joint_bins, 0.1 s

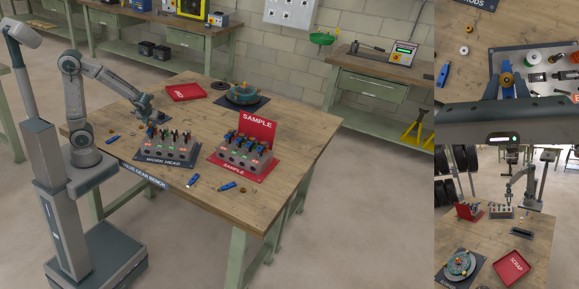R joints 37 -3 -12 132 38 49 -98, 364 -193 1135, 45 20 -87, 41 -91 0, 28. Torso joints 589. Base. Camera -781 -1297 2050, 72 42 -55, 54 -84 6

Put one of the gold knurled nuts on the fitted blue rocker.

128 128 128 128 128 128 128 91 128 128 128 128
